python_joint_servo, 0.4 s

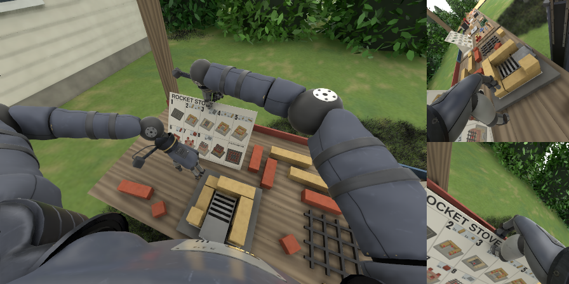R joints 91 -11 -94 56 57 -79 80, 632 137 1053, -1 0 -100, 99 -14 -1, 10, tips 15 32 124, 24 57 126, 6 57 125, -10 41 66, -21 39 60. L joints 89 64 -114 127 104 -43 -50, 338 158 951, 0 0 -100, 16 99 0, 61, tips 15 -8 125, 24 -85 126, 6 -85 126, -10 -40 66, -21 -39 59. Torso joints 761. Base. Camera 123 16 1464, 59 12 -80, 21 -98 0
right.servo_j([1.582, -0.192, -1.635, 0.985, 0.990, -1.376, 1.391])
right.gripper.move(0.010)
right.move_thumb(0.015, 0.032, 0.124)
right.move_index(0.024, 0.057, 0.126)
right.move_middle(0.006, 0.057, 0.125)
right.move_ring(-0.010, 0.041, 0.066)
right.move_little(-0.021, 0.039, 0.060)
left.servo_j([1.562, 1.123, -1.983, 2.219, 1.810, -0.753, -0.879])
left.gripper.move(0.061)
left.move_thumb(0.015, -0.008, 0.125)
left.move_index(0.024, -0.085, 0.126)
left.move_middle(0.006, -0.085, 0.126)
left.move_ring(-0.010, -0.040, 0.066)
left.move_little(-0.021, -0.039, 0.059)
torso.move(0.761)
base.move(0.000, 0.000, 0.000)

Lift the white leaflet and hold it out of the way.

right.gripper.move(0.000)
right.move_thumb(0.015, 0.041, 0.123)
right.move_index(0.024, 0.051, 0.126)
right.move_middle(0.007, 0.051, 0.125)
left.move_little(-0.022, -0.039, 0.059)
